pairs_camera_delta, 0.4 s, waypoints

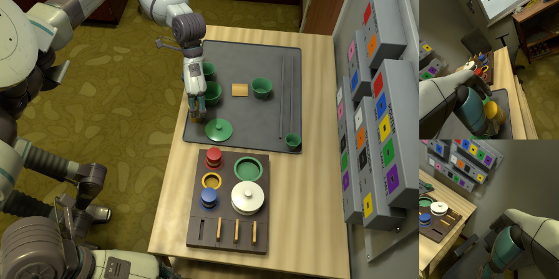R -131 277 702, 1 54 84, 99 10 -7, 119, tips 21 -14 152, 30 130 154, 6 130 155. L -53 -122 1227, 1 54 84, -26 -81 53, 64, tips 21 -15 153, 34 -100 154, 9 -101 155. Base. Camera 1060, -1 -54 -84

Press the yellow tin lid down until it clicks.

R: position x=+0 y=+0 z=+0 | L: position x=-7 y=-28 z=+5 grip=+1 thumb thumb_x=+0 thumb_y=+1 thumb_z=+0 index index_x=+0 index_y=+0 index_z=+0 middle middle_x=+0 middle_y=+0 middle_z=+0 | base forward=+0 left=+0 turn_left=+0.0
